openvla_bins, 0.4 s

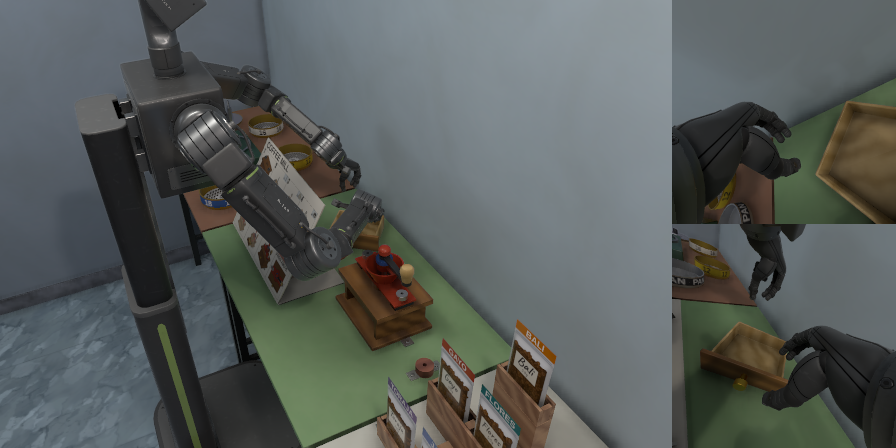R 75 -1 1638, -17 64 75, 43 -64 64, 56, tips 12 5 105, 20 73 106, 6 74 105, -8 34 55, -18 33 50. L 39 -118 1777, -5 77 63, -69 43 -58, 30, tips 12 -18 104, 19 -60 105, 6 -61 105, -8 -34 56, -18 -32 50. Base. Camera 1058, -5 -82 -57

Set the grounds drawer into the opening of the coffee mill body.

116 136 148 129 121 117 176 128 128 128 128 128 128 128 128 128 128 128 128 128 128 128 99 101 126 105 175 143 96 128 128 128 128 128 128 128 128 128 128 128 128 128 128 128 128 128 128
